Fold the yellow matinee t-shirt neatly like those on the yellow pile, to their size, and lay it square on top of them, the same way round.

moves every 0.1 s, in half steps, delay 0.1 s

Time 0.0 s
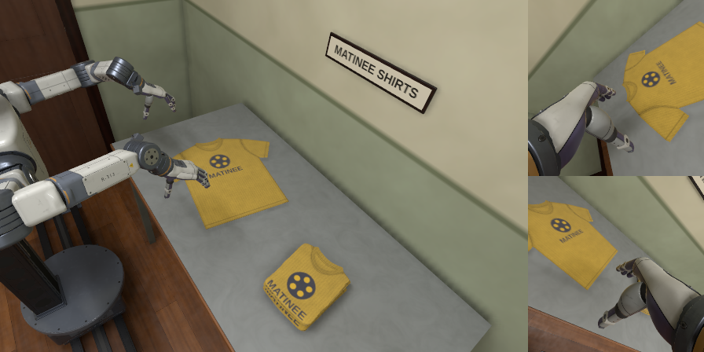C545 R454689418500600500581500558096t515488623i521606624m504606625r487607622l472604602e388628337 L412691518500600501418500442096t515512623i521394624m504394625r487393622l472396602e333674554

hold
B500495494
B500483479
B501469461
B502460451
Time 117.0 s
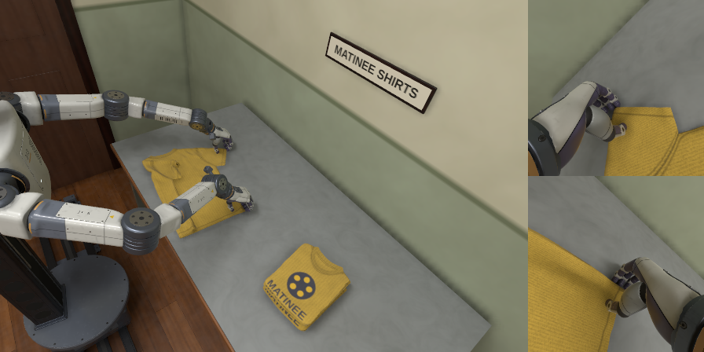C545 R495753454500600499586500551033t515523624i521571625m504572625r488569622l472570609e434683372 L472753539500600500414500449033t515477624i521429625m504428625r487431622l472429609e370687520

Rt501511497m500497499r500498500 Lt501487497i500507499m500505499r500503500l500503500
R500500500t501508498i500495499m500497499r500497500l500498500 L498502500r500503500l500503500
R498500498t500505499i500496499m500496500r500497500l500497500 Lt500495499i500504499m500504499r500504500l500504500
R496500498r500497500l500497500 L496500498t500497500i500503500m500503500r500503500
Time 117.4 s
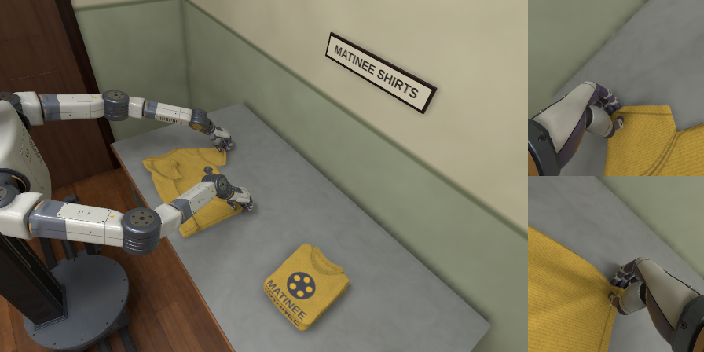C545 R495753454500600499586500551014t516536621i521563624m504567624r488565622l472568609e434683372 L472753539500600500414500449013t516463621i521437624m504434624r487435622l472433609e369687520

R496500498t500503500m500497500l500497500 L496500496t500497500i500503500m500503500r500503500l500503500
R496500498t500503500i500497500m500497500r500497500l500497500 Li500503500m500502500l500502500
R496500498t500503500 L498500498t500497499i500504499m500503499r500503500l500503500
Rt500503500i500497500m500498500r500497500l500498500 L496500498t500497499m500503500r500503500l500503500
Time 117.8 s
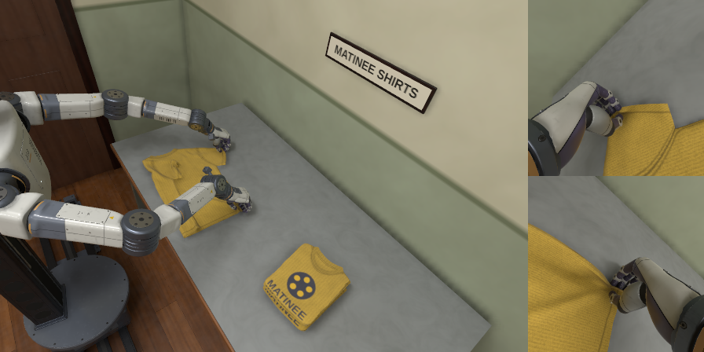C545 R494753453500600499586500551008t516539621i521561624m504563624r488562622l472564609e434683371 L471753539500600500414500449006t516460621i521441624m504437624r487438622l472436609e369687522

R498500498t500504500i500496500m500498500r500497500l500497500 L496500498
R496500498t500504499m500497499 L496500498t500498500i500502500m500502500r500502500
R496500498i499496499m500497500r500497500l500497500 L496500498t500497500l500502500
R496500498t501504499i499496499m500497500r500497500l500497500 L496500498i500503500m500502500r500502500
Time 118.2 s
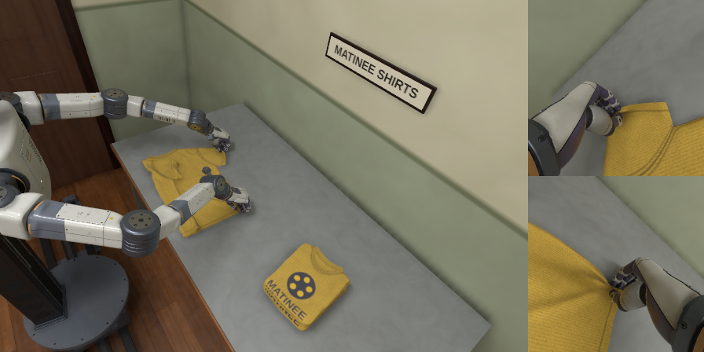C545 R494753453500600500586500551003t516541621i521559624m504561624r488559622l472561609e434683370 L470753538500600500414500449002t516458621i521442624m504440624r487441622l472439609e368687523

R496502498 Lt500496499l500502500e496492504
R496502496i500495499m500498500 L498500498i500504499m500502500r500502500l500502500
Rt501505498m500497499r500498500l500499500 L496500498t500496499i500505499m500502500r500502500
R498500498i500494498l500499500 Lm500502500r500502500l501502500
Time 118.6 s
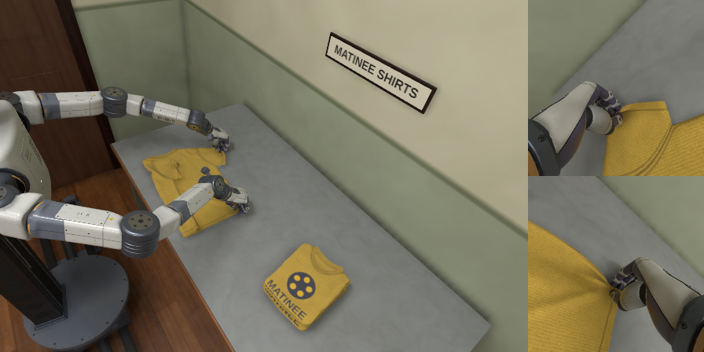C545 R493753452500600500586500551002t516541622i521558625m504559625r488556622l472558609e434683369 L470753538500600500414500449000t516458621i521443624m504442624r487443622l472442609e367686524

R496500498t501506498m500497499 L496500498t500495499m500502500
Rl500499500 Li499505498r500502500l500502500
Lt500494498m500502499
Li499506498r500502500l500502500
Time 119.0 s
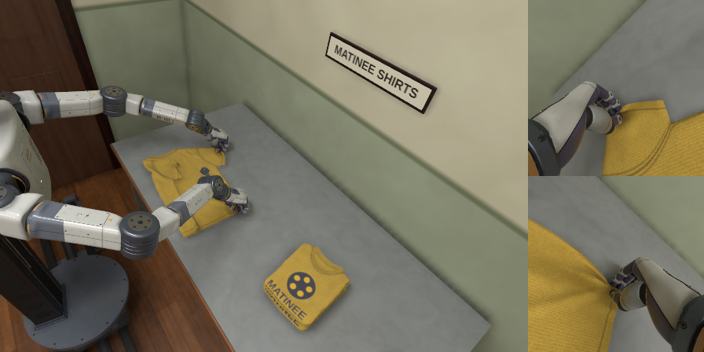C545 R492753452500600499586500551002t516541622i521558625m504558624r488555622l472557609e434683369 L469753538500600500414500449000t516457622i521443625m504443624r487446622l472444609e367686525

Lm500502500
hold
Lt501494498
Li500507498
Lt501493498
Lr500501500
Lm500502500l500501500
Li499508497
R500500500502496500500 L498494498500498498500t500492497r500501500
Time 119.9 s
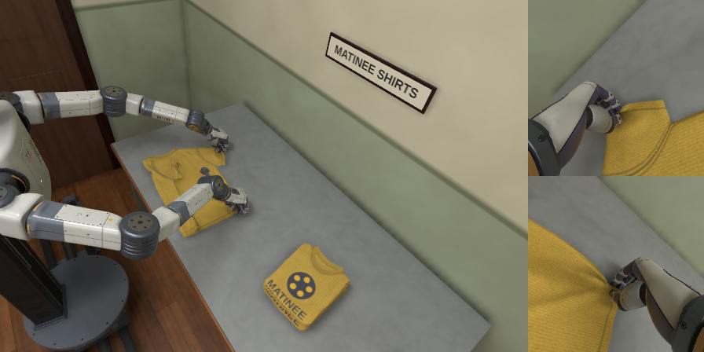C545 R492753452500600499586500551002t516541622i521558625m504558624r488555622l472557609e434683369 L469753538500600500414500449000t516457622i521443625m504445625r487448622l473446609e367686525

R498498500502494498500 L496486498502498496500m501502499l500501500
R498494498502496496500 L494478496502498496500
R498492498504498494500 L492476496502500496500t501492497
R498492498504500494500 L490474494502500494500
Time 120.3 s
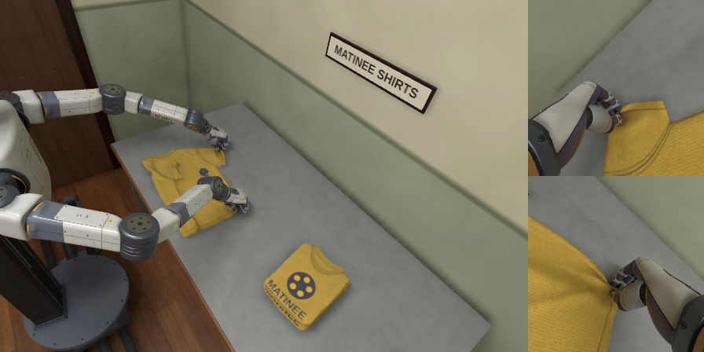C545 R492752452502600501585498553002t516541622i521558625m504558624r488555622l472557609e434683367 L468750537502600501415503448000t516457622i521443625m504446625r487449622l472447609e364684529

R496494498504500494500 L488474494504500494500
R494492498504500494500 L486472492504500494500
R496490496504500494500e500492486 L484472492502500494500
R496490496504500492500 L482468488502500494500
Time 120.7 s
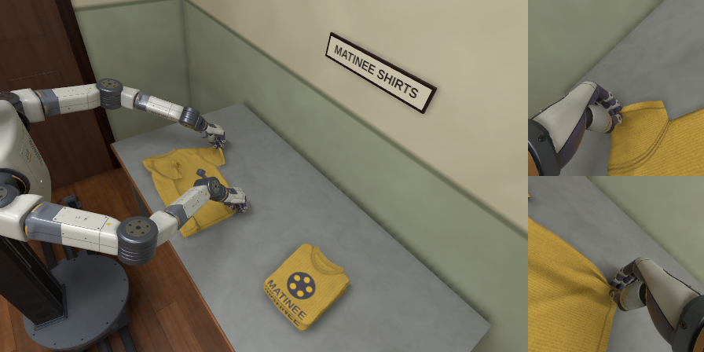C545 R491751452506600504584492553002t516541622i521558625m504558624r488555622l472557609e433682363 L466744536507600504415508448000t516457622i521443625m505446625r487449622l472447609e359681534

R494490498504500492500 L480468486504500494500
R492492496506500494500 L476468486504500494500e480480524
R494490494506500494500 L474470486504500494500e478476524
R494492494504500492500 L472470482504500492500e474484524
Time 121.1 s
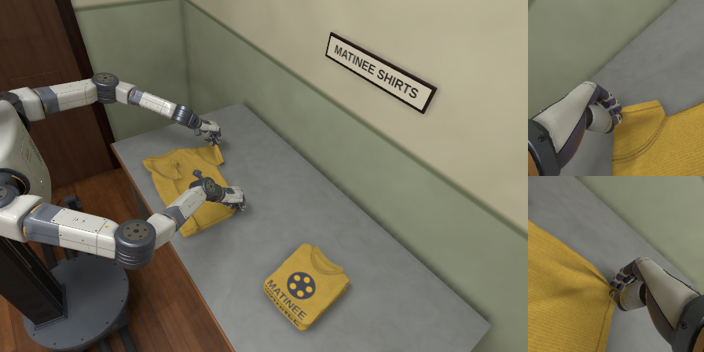C545 R491749451512599508584486553002t516541622i521558625m504558624r488555622l472557609e433682360 L461738533511599507416513448000t516457622i521443625m505446625r487449622l472447609e355677539

R492492496504500492500 L468472480504500492500e472490524
R490492494506500492500 L466472479504500492500
R490492494506500492500 L464474477506500494500
R490492494506500490500 L462474475506500494500
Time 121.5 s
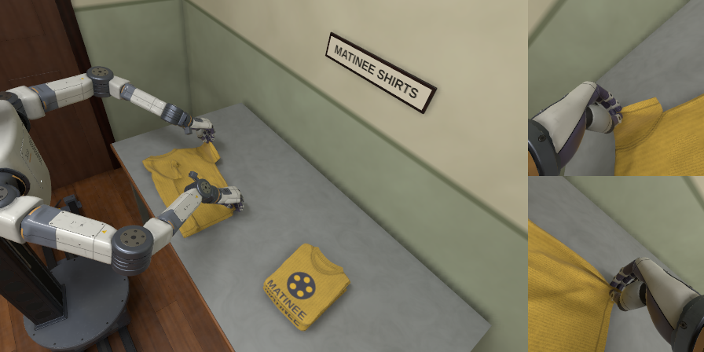C545 R489747450517598511583479552002t516541622i521558625m504558624r488555622l472557609e432683356 L455732529518598510417520449000t516457622i521443625m505446625r487449622l472447609e349675544

R490494492506500490500 L458478473504500492500
R488496492506500492500 L456482473504500492500
R490494492506500492500 L456486473504500492500e474496516
R488496494506500490500 L456488473506500492500e474494516
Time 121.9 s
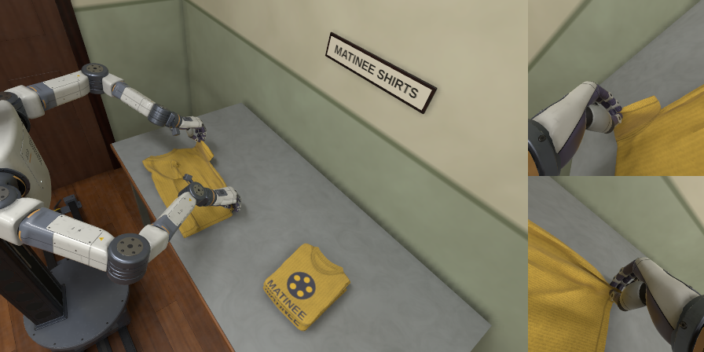C545 R487745449524596515581472551002t516541622i521558625m504558624r488555622l472557609e430685351 L446727524523596514418527450000t516457622i521443625m505446625r487449622l472447609e343675548

R488496494506500490500 L456492471506500492500e480496512
R488498492504500492500 L454496469506500492500e478504512
R490496492506500492500 L454498471504500492500
R490498492506500490500 L454502473504500492500
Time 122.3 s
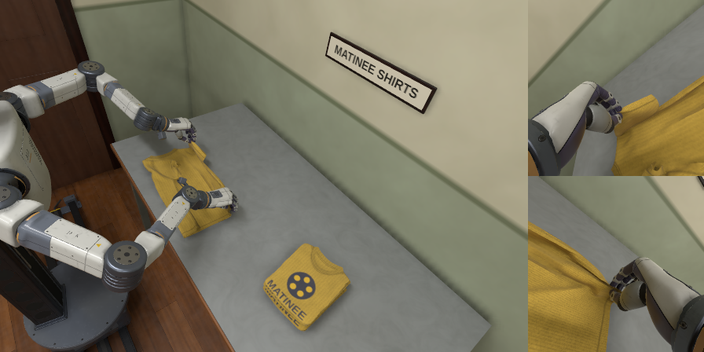C545 R485744447530593519579464550002t516541622i521558625m504558624r488555622l472557609e429687347 L437725518530594518420535451000t516457622i521443625m505446625r487449622l472447609e338675550

R488502492506500490500 L456506473506500492500
R488502494506500490500 L458510471506500492500
R490502494506500492500 L460512473504500494500e492514502
R490504494504500492500 L460516475504500494500e492514502
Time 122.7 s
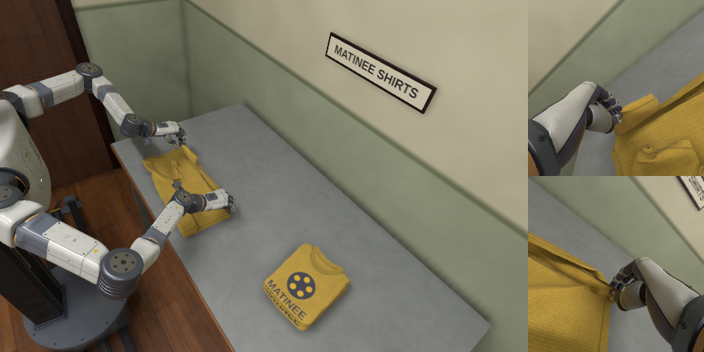C545 R483744446537590523576457548001t516541622i521558625m504558624r488555622l472557609e427691344 L428726512536591521423541452000t516457622i521443625m505446625r487449622l472447609e335679551

R492504494504500492500 L462518477506500492500e494518500
R490506494506500492500 L464522477506500492500e496522498
R490504494506500492500 L468524480504500492500e498518498
R492506494506500492500 L470526482504500494500e498522496
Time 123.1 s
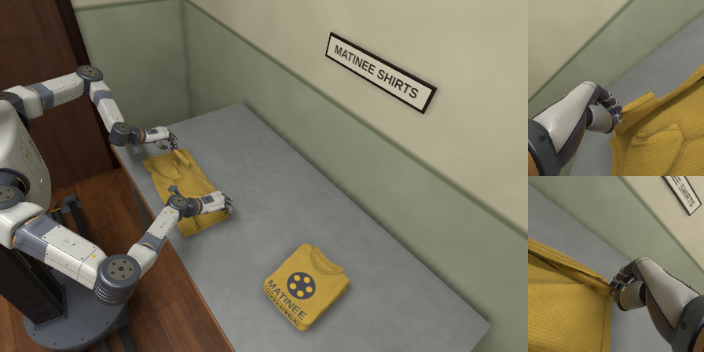C545 R481745445542587526574451546001t516541622i521558625m504558624r488555622l472557609e425694342 L421730508541588525425547454000t516457622i521443625m505446625r487449622l472447609e334683551

R494506496506500492500 L472526484506500494500e498522498
R494508496504500492500 L476528486504500492500
R494508496504500492500 L478528486504500492500
R494508496504500492500 L482528488504500494500
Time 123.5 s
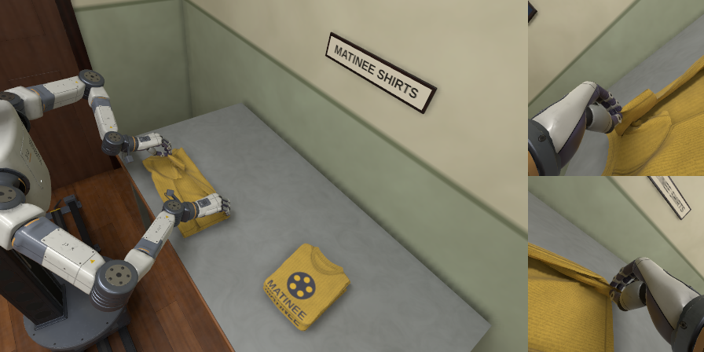C545 R480746444547583529571445545001t516542622i521558625m504558624r488555622l472557609e423697340 L415735504545585527428553455000t516457622i521443625m505446625r487449622l472447609e334688550

R494508498504500494500 L484528490504500494500
R496506498504500494500 L486526492504500494500
R498506498504500494500 L488526492504500494500
R498506498504500494500e496506498 L490524494504500496500
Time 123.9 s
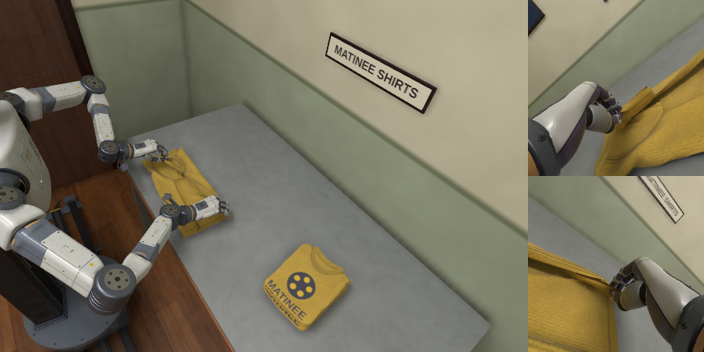C545 R479747443551580532568440543001t516542622i521558625m504558624r488555622l472557609e421700339 L412740502549582530430558457000t516457622i521443625m505446625r487449622l472447609e334693549

R498508498504500494500 L492522496504500496500
R498506498504500494500 L494522496502500496500
R498506500 L494520496502500496500e504510494
hold
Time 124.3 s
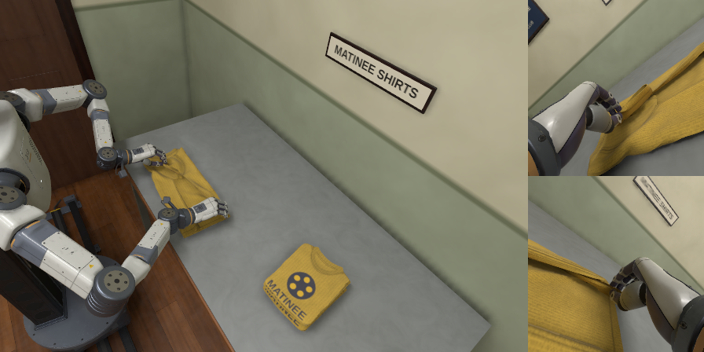C545 R479748443554577534565436541001t516542622i521558625m504558624r488555622l472557609e420702339 L411745501552580532432561458000t516457622i521443625m505446625r487449622l472447609e334696547

R500502500
L500502500
hold
L500500500
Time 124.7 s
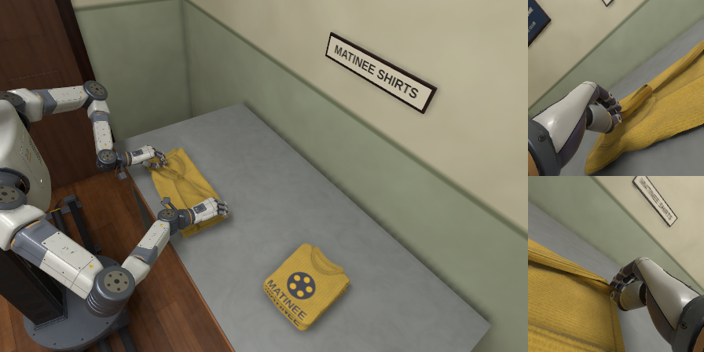C545 R479749443554577534565436541001t516542622i521558625m504558624r488555622l472557609e420702339 L410746501552579532433561459000t516457622i521443625m505446625r487449622l472447609e334696547

hold
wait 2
R498500500496500506500 L498500498496500508500
R498500498490500516500t500504499i500496499m500499500r500501500l500501500 L494500498490500516500t501495498i500507498m500500499r500499500l500498500
R498498498486500522500t500497501i500501500m500502500r500505500l500505500 L494500498486500522500t500504500i500500499m500496500r500493500l499493500
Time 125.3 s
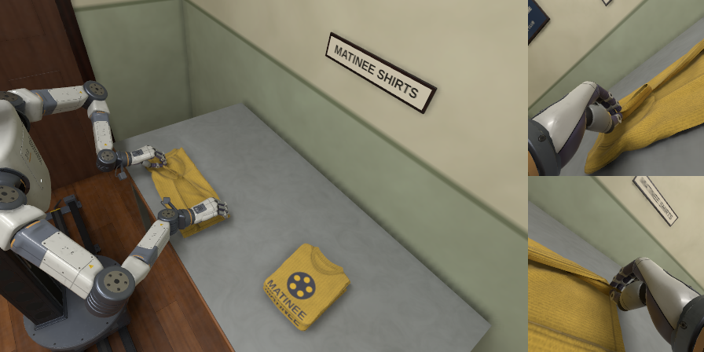C545 R478749443551579532567439542001t516542622i521558625m504558624r488555622l472557609e421700339 L410746501549582530430558458000t516457622i521443625m505446625r487449622l472447609e334695548

R498496500484500524500t499488503i500507501m500507501r500509500l499510500 L496498498486500524500t499511502i500496500m499493501r500489500l500493500
R496496500484500526500t499484503i500510501m500509501r500509500l500510500 L496496496486500524500t499517502i500489500m499487501r500485500l500486500
R496496498482500528500t499488502i500507501m500506501r500508500l501507500 L494496496484500524500t500512502i500492501m500493501r500492500l501492500e500474508
R496496496482500528500t500491500i500506500m500506500r500508500l501507500 L496496498484500524500t500511501i500491500m500492500r500491500l500491500
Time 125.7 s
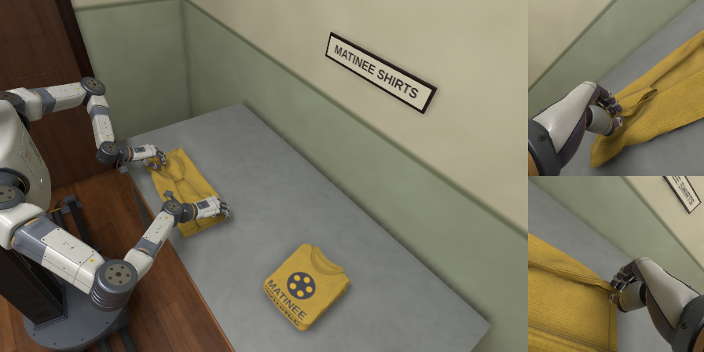C545 R477749442536590523576457548021t515529625i521566626m504566625r488564622l472567609e425692341 L408746500534591521422541452018t515469624i521436625m504436625r487436622l472436609e333691549

R498494498482500528500t500497500m500503500r500505500e522452520 L496496498486500526500t500505500i500496500r500495500l500494500
R498496500482500530500t500496500i500504500m500504500r500504500l500505500 L498496498486500526500t500505500i500496500m500495500r500495500l500494500
R498496498482500530500t500498500r500502500 L498496498484500524500
R494496496484500528500 L496494496486500522500
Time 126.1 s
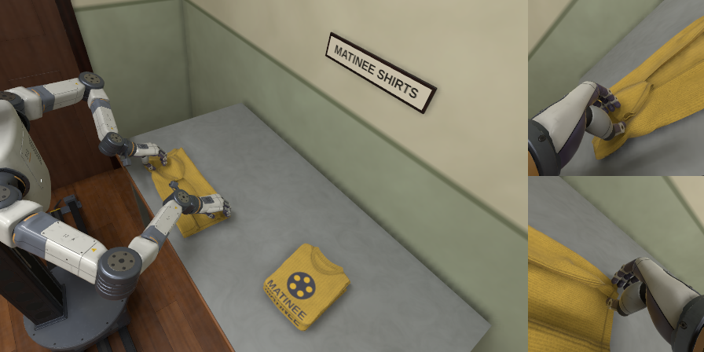C545 R476748441517598510583480552032t515524625i521570626m504570626r488570622l472573609e429683346 L407746499517598511416520449032t515476624i521430625m504430625r487429622l472428609e333687551

R490496496484500526500 L490496494488500520500
R486498492486500524500 L486500490488500520500
R484500490488500520500 L482502490490500518500
R482504488488500516500 L480504488492500514500e502490502
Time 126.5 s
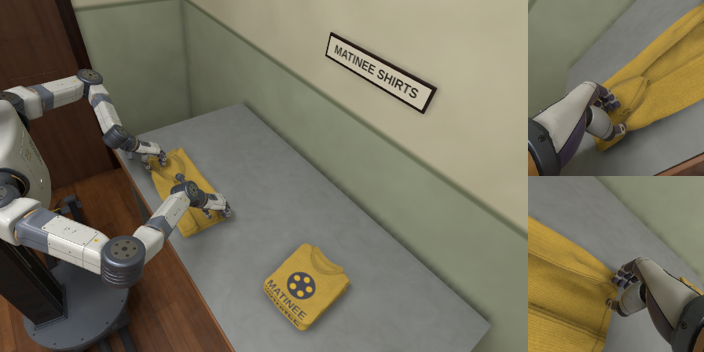C545 R473748440499600500585501553033t515523625i521571626m504571626r488571622l472574609e431679349 L404746497502600502415503448033t515478624i521430625m504429625r487429622l473427609e333685551

R480506488490500514500 L476504486494500510500
R478506486494500510500 L476504486496500506500
R478504484496500506500e498490490 L476504486498500504500
R478504484 L478502486498500502500
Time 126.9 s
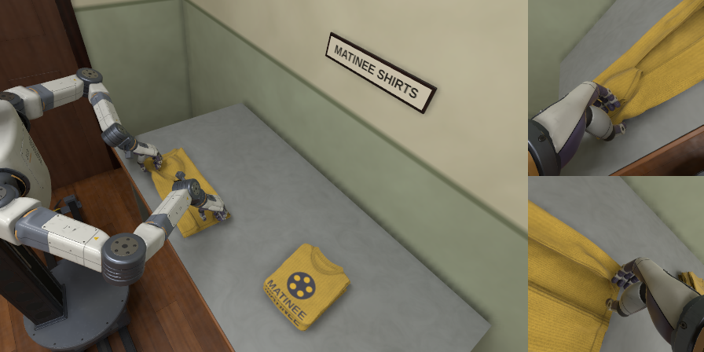C545 R468749437490599494584512553033t515523625i521571626m504571626r488571622l472574609e431678348 L399746494496600498415496448033t515478624i521430625m504429625r487429622l473427609e333684551

R478500488500500500500 L478500486
R478496488502500498500 L480496488
R482488488504500494500 L482488490
R486478490506500492500 L486478492
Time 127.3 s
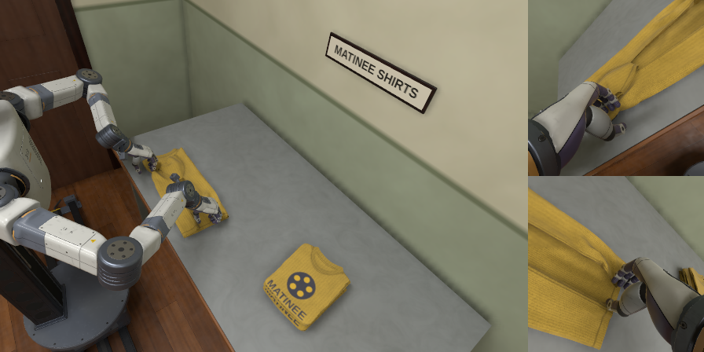C545 R464749434491599494584511553033t515523625i521571626m504571626r488571622l472574609e429677344 L395746492496600497415495448033t515478624i521430625m504429625r487429622l473427609e332685551

R490468492506500492500 L490470494502500498500
R494460496506500490500 L494466496504500494500
R496460498506500490500 L498468498504500492500
R498474500504500494500 L500480498
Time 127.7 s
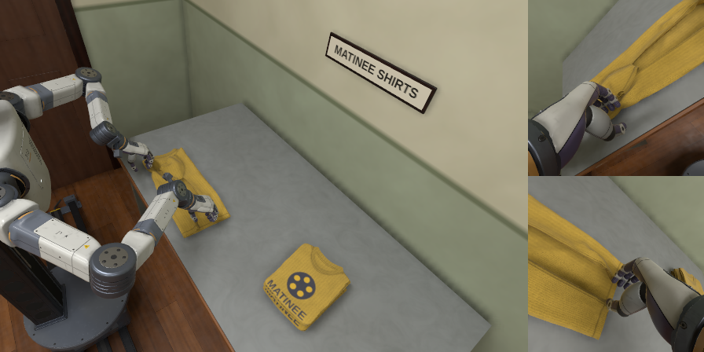C545 R462742433498600498585502553033t515523625i521571626m504571626r488571622l472574609e428676339 L393740490499600499415498448033t515478624i521430625m504429625r487429622l473427609e333683552

R500490500 L500492500
L500500500502500500500
hold
hold
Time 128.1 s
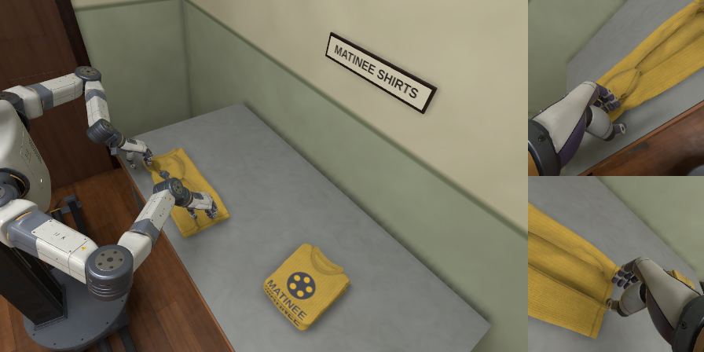C545 R462739433500600500585500553033t515523625i521571626m504571626r488571622l472574609e427675338 L393738491500600500415500448033t515478624i521430625m504429625r487429622l473427609e333682552

B500500499
L500500500 B500499490
B500498474
B501497457
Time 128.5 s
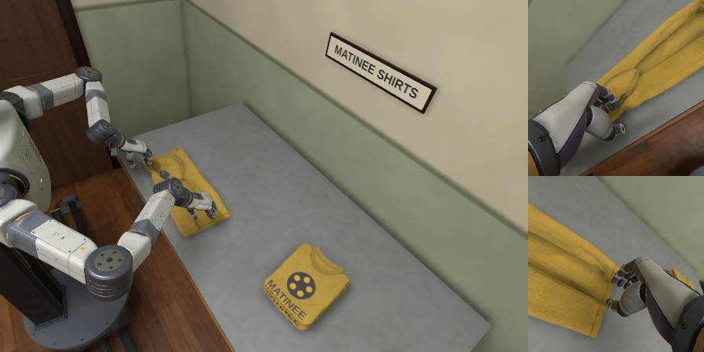C545 R462739430500600499586501552033t515523625i521571626m504571626r488571622l472574609e425675334 L394738489500600500414500449033t515478624i521430625m504429625r487429622l473427609e338682551

B501496443
B501495435
B502495433
B502496438
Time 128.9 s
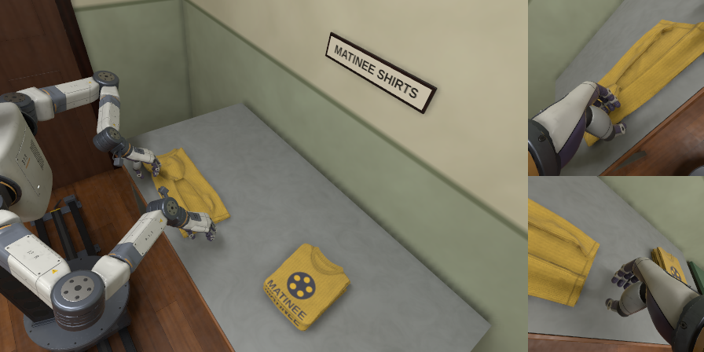C545 R464739402500600500593500536033t515523625i521571626m504571626r488571622l472574609e410675313 L407738472500600500406500465033t515478624i521430625m504429625r487429622l473427609e363682542

B501497450
B501498465
B500499483
hold
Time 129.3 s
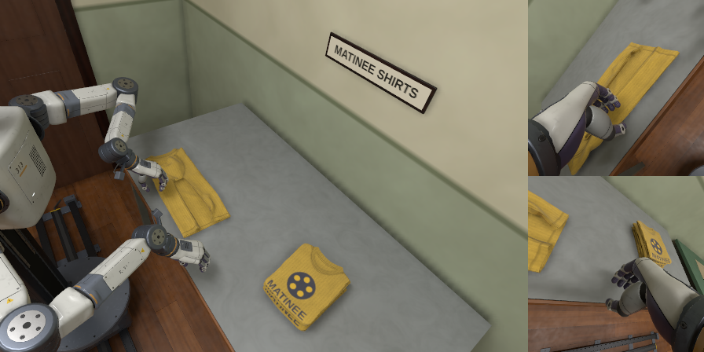C545 R462739380500600500597500524033t515523625i521571626m504571626r488571622l472574609e398675302 L414738457500600500403500477033t515478624i521430625m504429625r487429622l473427609e377682534

hold
hold
hold
hold
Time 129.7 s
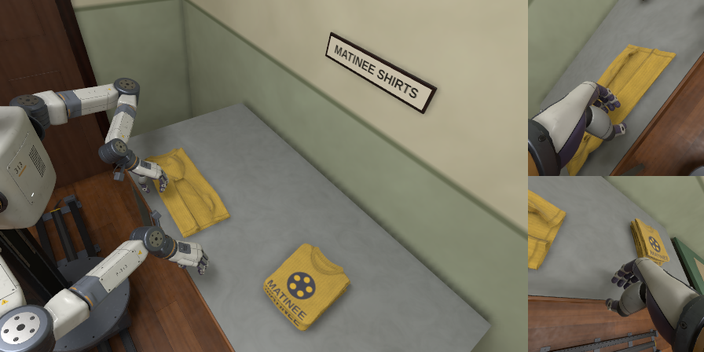C545 R461739381500600500597501524033t515523625i521571626m504571626r488571622l472574609e399675302 L414738458500600500403500477033t515478624i521430625m504429625r487429622l473427609e377682535

hold
L500500500
hold
hold
R498498507500504500500 L514498498500506500500i500499500l500499500
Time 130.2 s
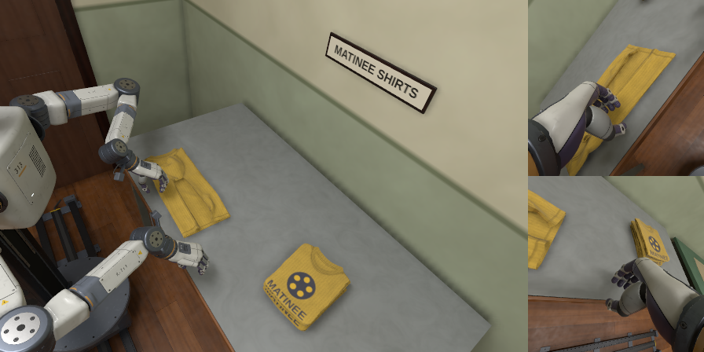C545 R461739381500600500597501524033t515523625i521571626m504571626r488571622l472574609e399675302 L414738458500600500403500477033t515478624i521430625m504429625r487429622l473427609e377682534

R495494516502510499500t500499500r500501500 L527496493498514501500r500499500
R493494525502514499500 L538496494498520501500
R494494527502516499500i500501500m500501500r500501500l500501500 L544496492498522501500t500501500i500499500m500499500l500499500
R493494530502518499500 L548496491496524501500
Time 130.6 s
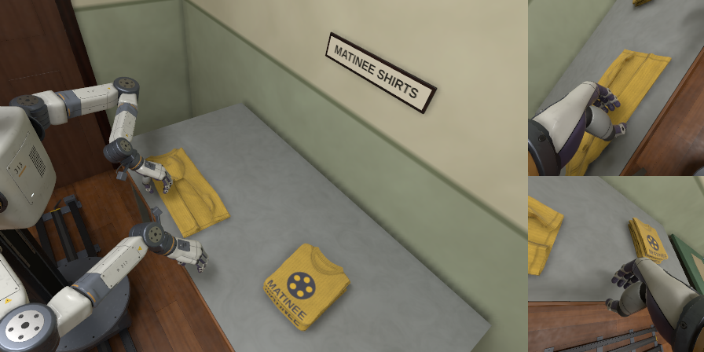C545 R461738384500600501599500516034t514522624i521571626m504571626r487572622l472574609e401676306 L420737456499600500401499488034t515478624i521429625m504429625r487428622l473426609e376681535

R491494530502520499500t501499500i500501500r500501500l500501500 L549496491496526501500i500499500m500499500r500499500l500499500
R489494533504520499500 L551496490496530501500t500501500m500499500e501486502
R490494535504522499500t500499500i500501500m500501500r500501500l500501500 L555496489496532501500t500501500i500499500m500499500r500499500l500499500e506484498
R493496536502524499500t500499500r500501500 L559496488496532499500e509484495
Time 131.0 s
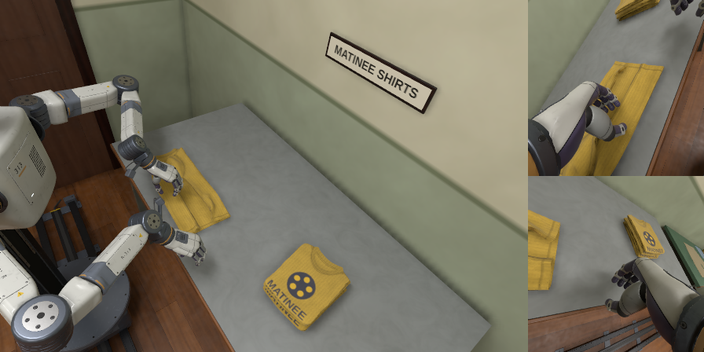C545 R459737391501600503600499502036t515521625i521572626m504572626r487573622l472575609e406678312 L430737454498600498400498508036t515479624i521428625m504428625r487427622l473425609e377678535

R491498537502524499500t500499500i500501500m500502500r500501500l500502500 L559498488496534499500t500501500i500499500m500499500r500499500l500499500
R489496537504526499500t500499500l500501500 L562496489496536501500t500501500l500499500
R490498535504526499500t500498500i500502500r500501500l500501500 L560498489496536501500t500502500i500499500m500499500r500498500l500498500
R491498537504526499500r500501500l500501500e524504549 L559498488496538501500i500499500m500499500
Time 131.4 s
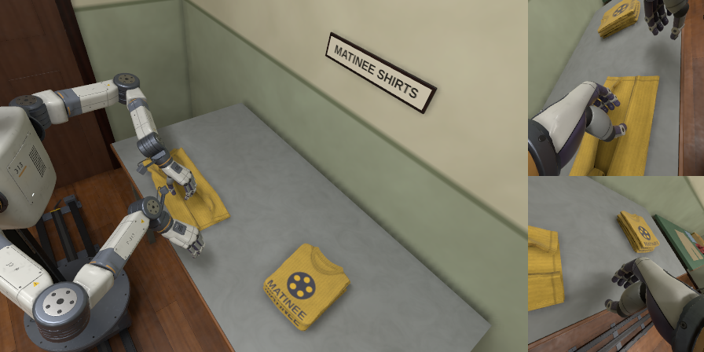C545 R457736399503600505599498484038t515520624i521573626m504574626r487574622l472576609e411680320 L443736451496600496406497533038t515480624i521427625m504427626r487426622l472424609e380676532

R491500537504528499500m500501500r500502500 L557500488496540501500i500498500m500498500
R490500535504528499500r500501500l500501500 L558498490494538500500i500499500m500499500
R489500533502526499500 L555500489494538500500
R491500532502524499500 L551502490496534501500
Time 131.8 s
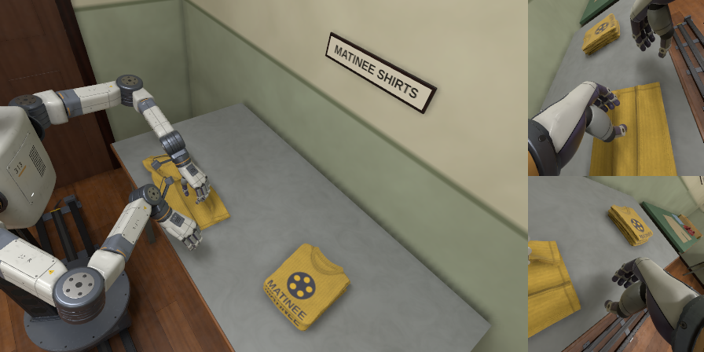C545 R455736406505600507593498464041t515519624i521575626m504575626r487575622l472577609e415682331 L455736449493600494418497558041t515481624i521425625m504425626r487425622l472423609e386676527

R491504532503520501500 L551502490498530501500
R493508530502518499500 L548506491498526501500
R492508528502518499500 L547508489497524499500
R491512526504518499500 L543512490497524499500
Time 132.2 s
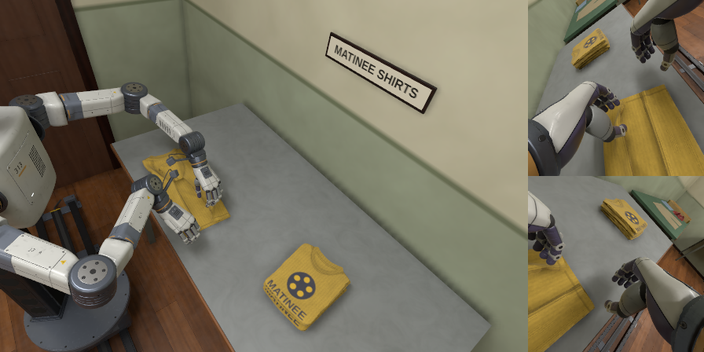C545 R453737412506599508587498451041t515519624i521575626m504575626r487575622l472577609e417685340 L465737446490599494432498574041t515481624i521425625m504425626r487425622l472423609e392680518

R491514526504516499500e505512536 L539516492498524501500
R495516523502516499500e505510534 L537516492498522501500
R496516520502514499500e504508532 L536516493500522500500
R493516519502514499500e501514529 L532516494500520500500
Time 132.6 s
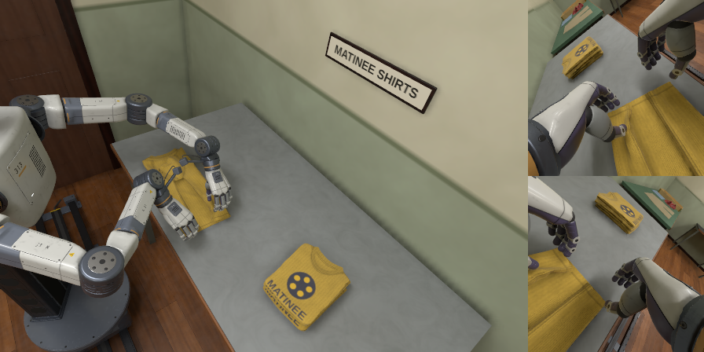C545 R452740418508599509580499440041t515519624i521575626m504575626r487575622l472577609e418687347 L473740445489599494446499584041t515481624i521425625m504425626r487425622l472423609e397684506

R495516516502512499500e500516527 L527518493498518501500
R497516516502512499500e500514525 L525516494497516499500
R496516514502512499500 L522514495499516498500
R497512511502510499500 L520512496500514500500
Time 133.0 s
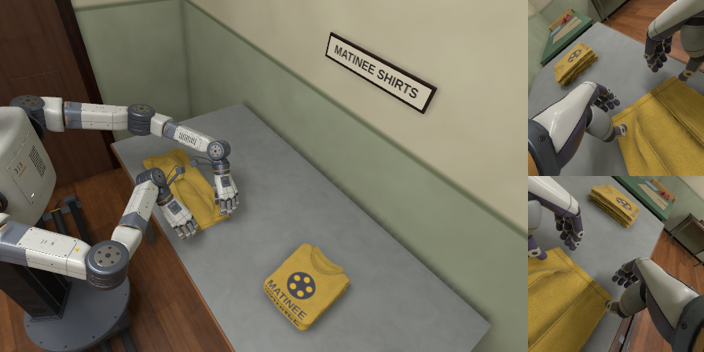C545 R451743421509599510574500433041t515519624i521575626m504575626r487575622l472577609e418690352 L479743443488599494457500590041t515481624i521425625m504425626r487425622l472423609e401686493

R497510509500508500500 L516510497500510500500
R497506505 L510504497500506500500
hold
hold
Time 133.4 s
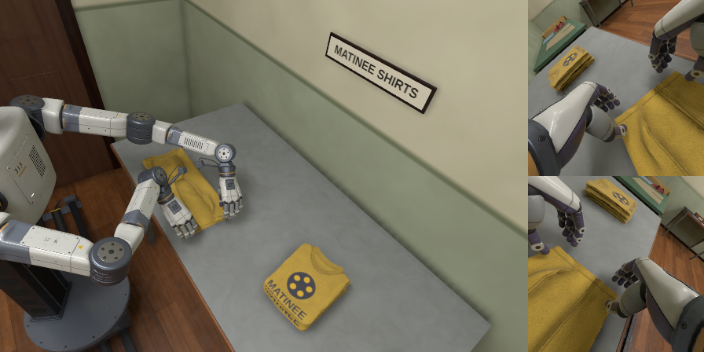C545 R451745423510599510571500430041t515519624i521575626m504575626r487575622l472577609e418691354 L481745443487599495464500593041t515481624i521425625m504425626r487425622l472423609e404686484

hold
R500506500 L498508501
R500514500 L499514503
R499520503 L499520503
